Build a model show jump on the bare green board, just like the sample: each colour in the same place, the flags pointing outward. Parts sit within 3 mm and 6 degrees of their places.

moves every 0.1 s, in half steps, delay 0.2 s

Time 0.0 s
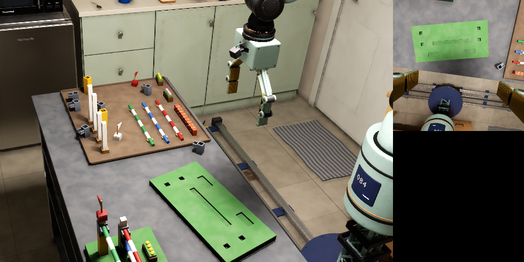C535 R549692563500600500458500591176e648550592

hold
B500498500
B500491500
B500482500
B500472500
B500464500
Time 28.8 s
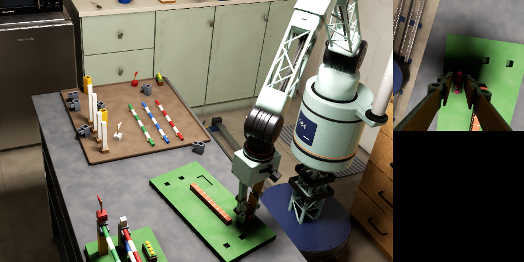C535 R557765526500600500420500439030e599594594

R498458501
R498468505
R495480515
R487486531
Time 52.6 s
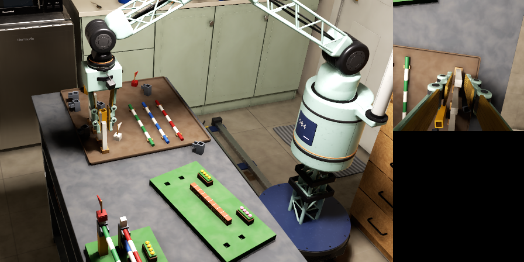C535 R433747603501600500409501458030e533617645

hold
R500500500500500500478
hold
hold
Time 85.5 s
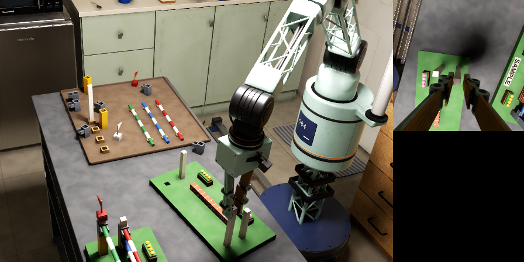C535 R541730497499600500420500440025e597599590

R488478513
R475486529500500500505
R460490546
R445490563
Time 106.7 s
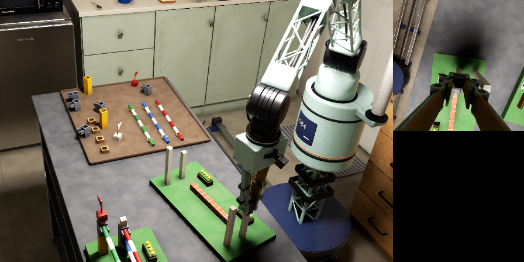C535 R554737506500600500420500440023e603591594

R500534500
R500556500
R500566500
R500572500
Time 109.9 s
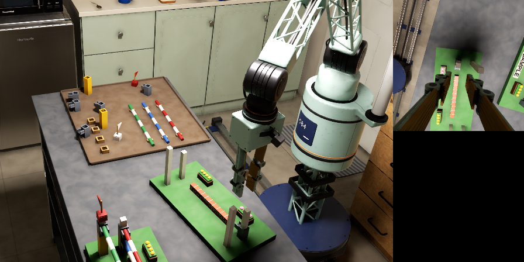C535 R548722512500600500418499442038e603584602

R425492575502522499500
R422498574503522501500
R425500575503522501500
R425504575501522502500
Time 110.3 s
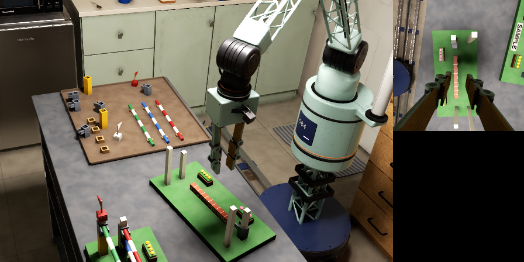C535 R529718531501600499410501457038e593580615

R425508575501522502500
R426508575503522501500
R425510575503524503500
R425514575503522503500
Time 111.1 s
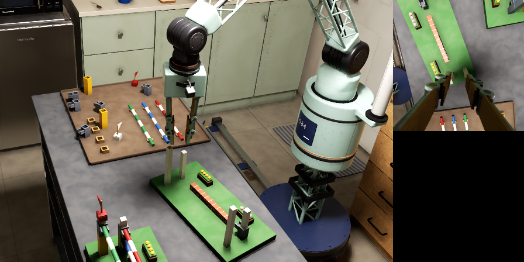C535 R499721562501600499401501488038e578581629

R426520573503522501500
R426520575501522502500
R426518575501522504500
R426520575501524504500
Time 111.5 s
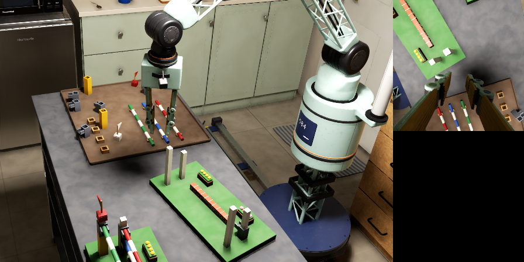C535 R482725579501600500400501505038e568585636

R426522573501524502500
R425520575501522502500
R426522575503522503500
R426522573501522504500
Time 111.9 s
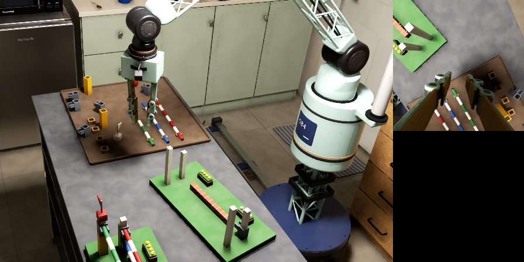C535 R465729595501600499403502523038e557590644

R426520573501522504500
R426522575501522504500
R426524573501522504500
R426522573501522504500
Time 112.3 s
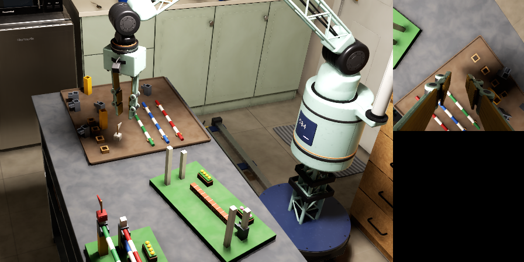C535 R449733612501600499408501539038e546597652

R426524573501522504500
R426524573501522504500
R426524573501522502500
R426524573501522502500
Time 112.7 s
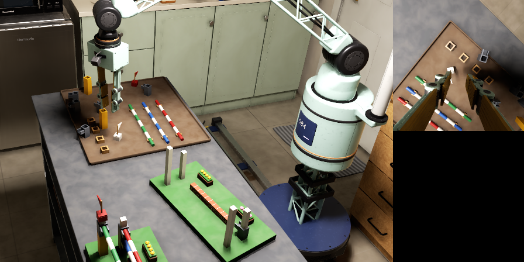C535 R433738628501600500416501555038e535607660

R426526573501522504500
R428526572501522504500
R428528572501520504500
R429530569501516504500
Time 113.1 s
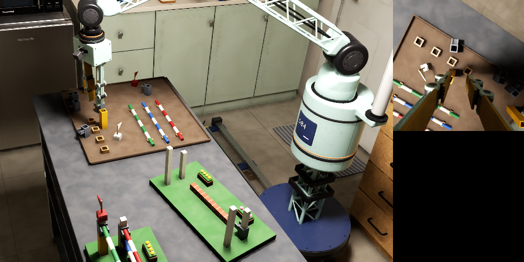C535 R417744645502600500427502568038e524620669

R436528560501512504500
R445528552501508504500
R458524540500504504500
R467522530500502504500
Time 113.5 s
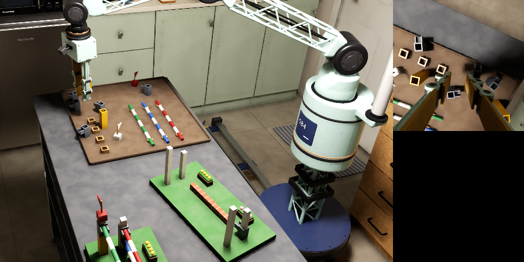C535 R402749660502600500436501577038e514638677

R478516520
R487516510
hold
hold
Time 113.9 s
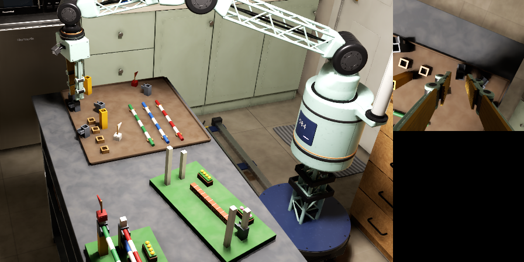C535 R394754667501600499438501578038e509648681

R499500498
hold
R500502500
R499514498
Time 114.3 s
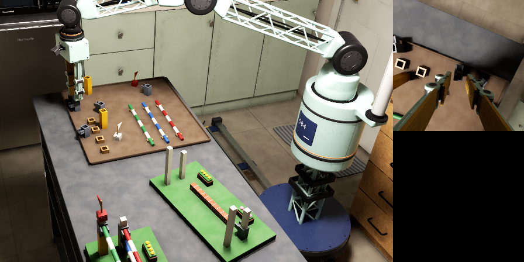C535 R394755668500600500438500578038e509649681

R499526498
R499538498
R502540499
R499536498
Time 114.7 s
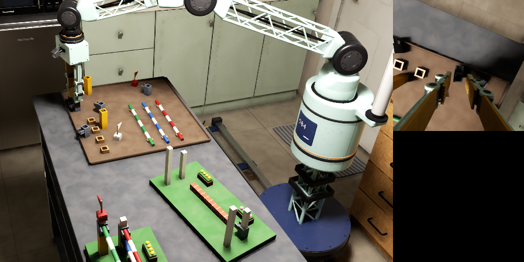C535 R393759668500600500438500578038e508651681

R500526500
R500512500
hold
hold
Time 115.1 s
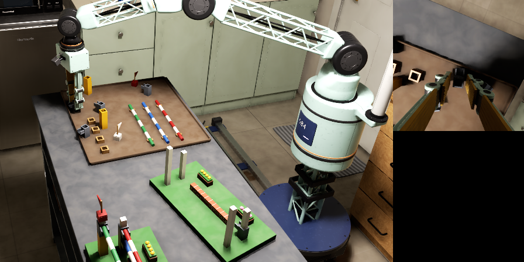C535 R393766668500600500438500578038e507653681

R500498500500498500476
hold
hold
hold
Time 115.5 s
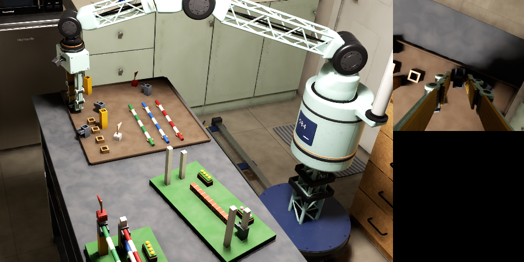C535 R393766667500600500437500578030e507653681

hold
hold
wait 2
R500484500
R500466500
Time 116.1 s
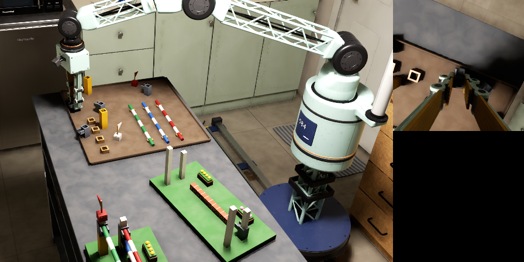C535 R393766667500600500437500578023e507653681

R503442497
R508428493500498500500
R523418482502490499500
R535416469502484499500
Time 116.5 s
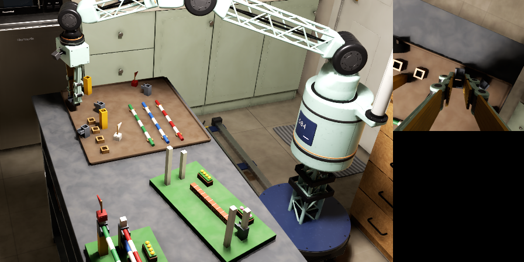C535 R394757667500600500437500578023e509649681

R551426456501476497500
R563436447501470497500
R569446442501470497500
R572454437500470496500
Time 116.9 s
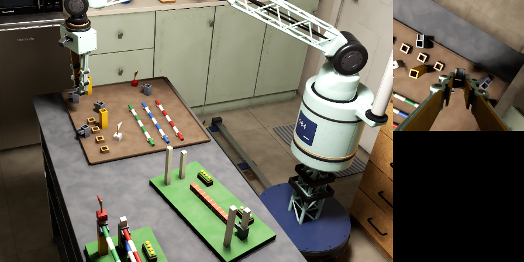C535 R403740659499600500426499567023e516632677

R574464436500468496500
R575470435500468496500
R576472433499468496500
R578476432499468496500
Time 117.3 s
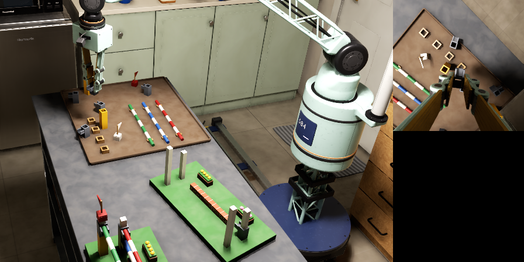C535 R419731645498600501412498548023e529613670

R578480432500468496500
R578482432500468496500
R578486432500468496500
R578488432499468496500
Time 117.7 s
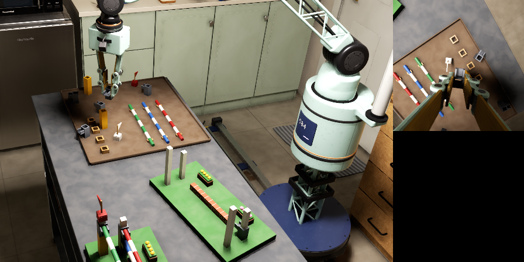C535 R436726630498600501403498524023e541599663

R578490432499468496500
R578490432499468496500
R578490430500468496500
R578492430500470496500
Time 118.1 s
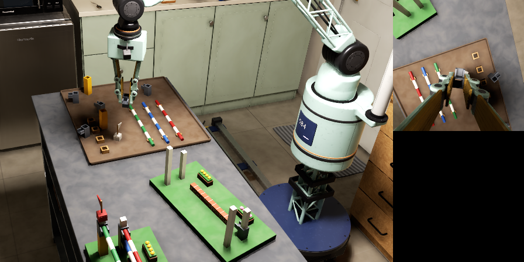C535 R453723615498600500400498500023e552589656

R580494431499470496500
R580494431499468496500
R578494430499468498500
R578498430499468498500
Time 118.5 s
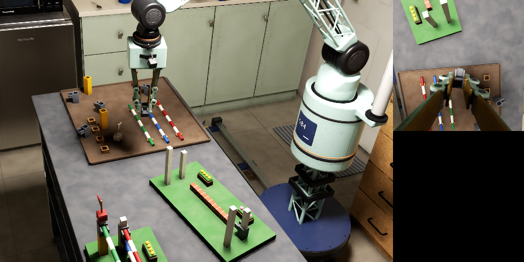C535 R473721598499600501404499473023e566581647

R578498432499468496500
R578500432499470496500
R574506436499474496500
R569508440499478496500
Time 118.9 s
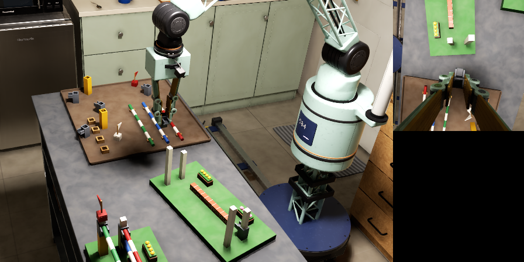C535 R490721583499600501413499450023e576577640

R557514449499484496500
R544520459499492498500
R529526475
R514530488
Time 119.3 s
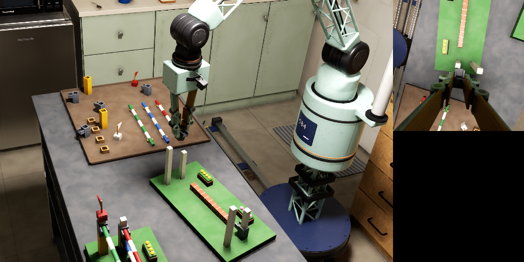C535 R502723572499600501420500440023e580576635

R505526496
R501518497497498499500
R500508500
hold
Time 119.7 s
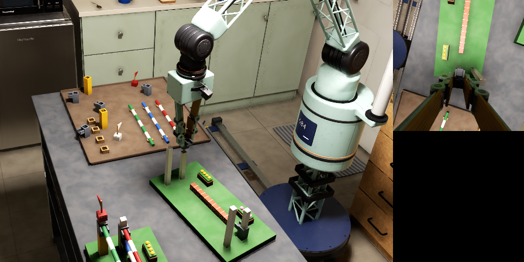C535 R505729570500600501420500440023e581578631

hold
hold
R502506499
R502508499
R500510500
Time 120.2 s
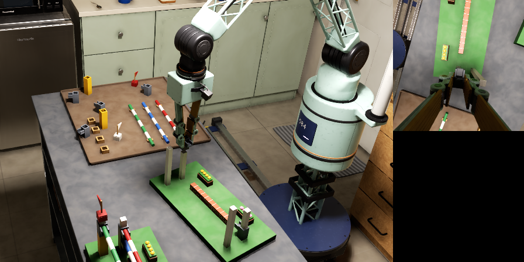C535 R505730570500600500421500439023e580578631

R500510500
R500512500
R500512500
R500510500
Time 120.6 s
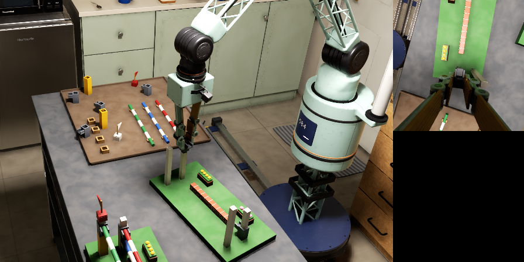C535 R505732570500600500421500439023e580579631

R500508500
R500508500
R500508500
hold
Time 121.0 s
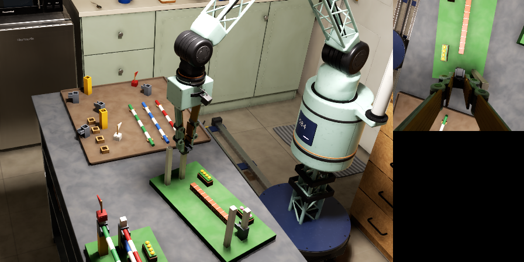C535 R505734570500600500421500439023e579580630

hold
hold
R500516500
R500534500
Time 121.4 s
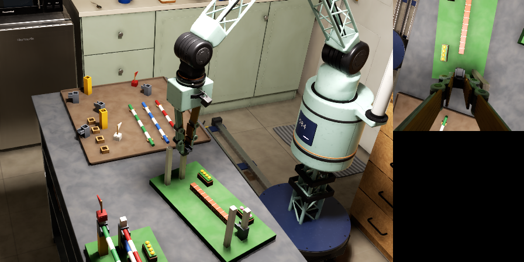C535 R505735570500600500421500439023e578580630

R499554498
R500566500
R500572500
R501568502
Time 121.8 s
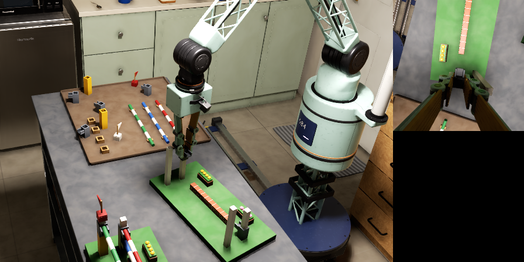C535 R505742570500600500421501439023e576583628

R500558500
R500546500
R502530499
R500518500500500500514
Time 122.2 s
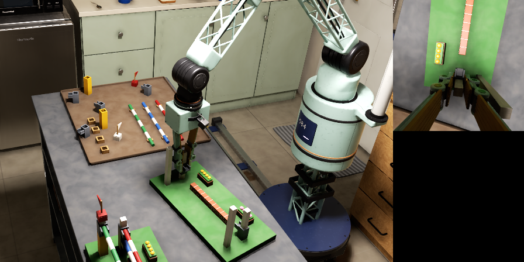C535 R505757569500600500421501439023e570590623

R501508502500500500510
R500504500
hold
hold
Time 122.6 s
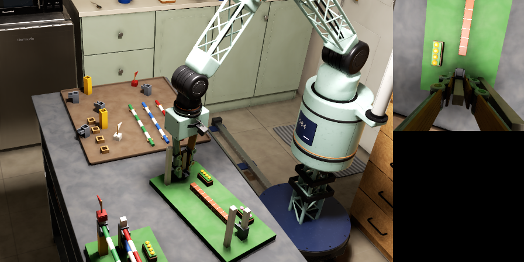C535 R505762569500600500421501439026e569593622

hold
hold
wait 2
R500484500
R500464500
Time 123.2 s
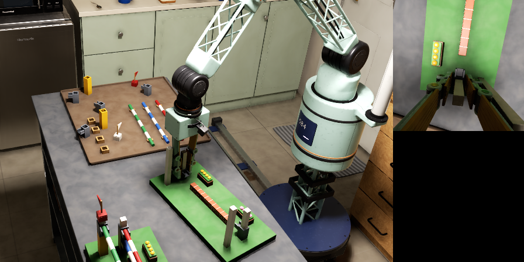C535 R505762569500600500421500439033e569593622

R501440502
R500428500
R500420500
R499418498500500500490
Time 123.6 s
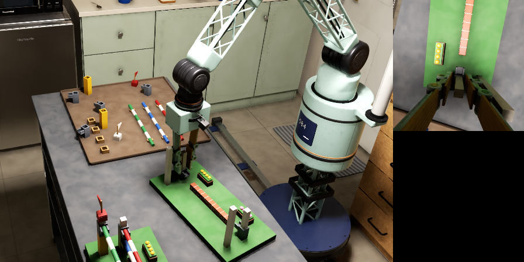C535 R505754569500600500421500439033e572589624

R500426500
R499438503
R494456511
R489470526501502497500
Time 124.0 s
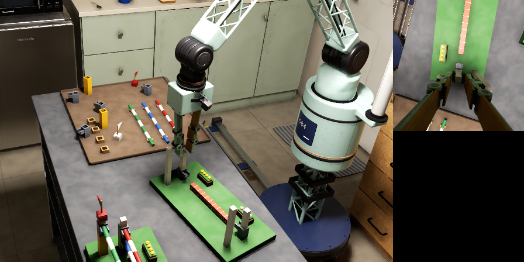C535 R505735570499600499421499439023e579579631

R483488548501504497500
R476502568502504499500
R469516584500506500500
R468526592500508500500
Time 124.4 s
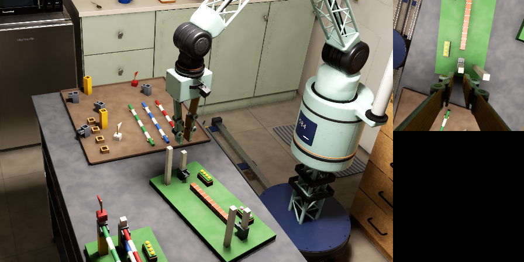C535 R503730575500600500420500440023e579577635

R464534594502508499500
R466538593502506499500
R466540593503506501500
R469540594503508501500
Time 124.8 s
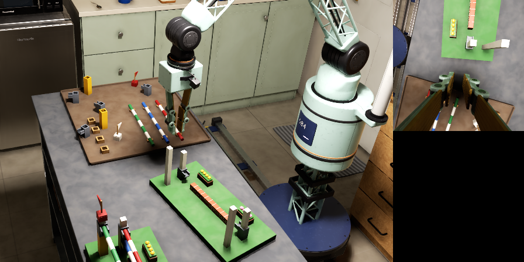C535 R496735595500600499417500445023e574576644

R467542591503508501500
R467544591503508501500
R467542591503508501500
R468542592503508503500
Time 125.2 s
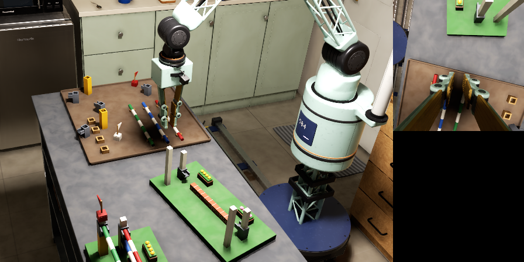C535 R488745618501600499414500450023e564579655

R467544591503508503500
R470542585503506501500
R473538578503506501500
R476532568
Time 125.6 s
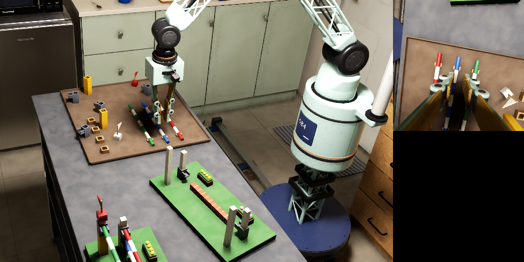C535 R481755638501600499411500455023e555584665

R478524554503502503500
R484520541503502503500
R490514528
R492506518
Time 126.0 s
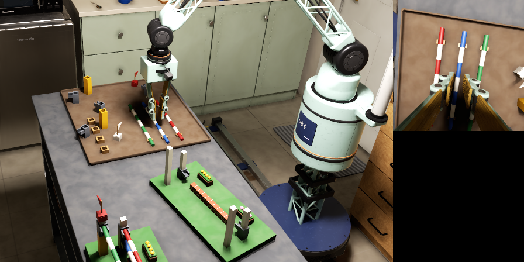C535 R477761651501600499410500457023e550587670

R497504508
hold
R500500500
hold
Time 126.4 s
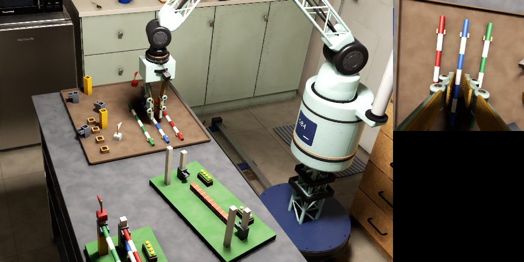C535 R475763655500600500409500458023e548588672

R500502500
R500514500
R498528501
R499532503
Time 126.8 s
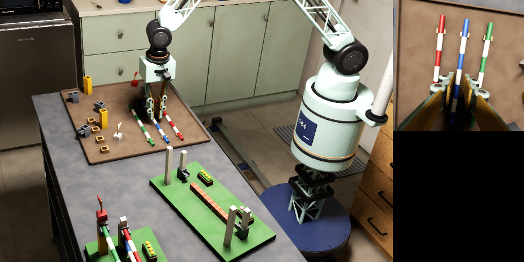C535 R475763655500600500409500458023e548588672

R501526502
R500514500
hold
hold
